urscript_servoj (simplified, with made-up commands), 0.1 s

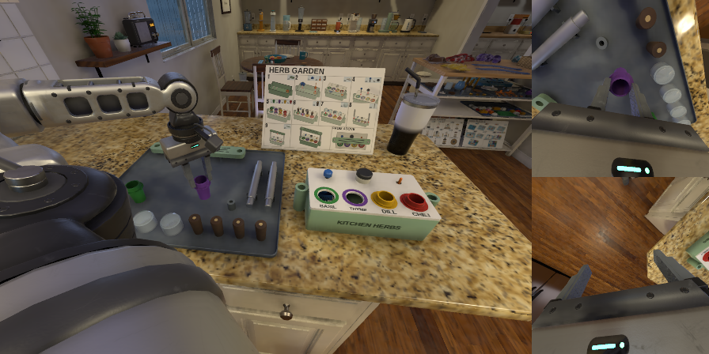R joints 152 57 -125 97 -57 106 -145, 380 -319 340, 0 0 -100, 0 100 0, 110. L joints 76 110 -79 124 92 -86 99, 254 459 103, 0 0 -100, -100 9 0, 34. Torso joints 471. Base. Head 46 40. Camera 99 61 439, 53 55 -64, 72 -69 0
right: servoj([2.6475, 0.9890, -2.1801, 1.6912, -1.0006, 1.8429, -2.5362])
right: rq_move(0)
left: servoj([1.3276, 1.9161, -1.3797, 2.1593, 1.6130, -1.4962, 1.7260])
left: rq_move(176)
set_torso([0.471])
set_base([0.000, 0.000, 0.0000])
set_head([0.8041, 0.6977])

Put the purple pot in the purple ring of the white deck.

left: servoj([1.3330, 1.7594, -1.2962, 2.1755, 1.6286, -1.5811, 1.8989])
left: rq_move(197)
set_base([0.000, 0.000, 0.0001])
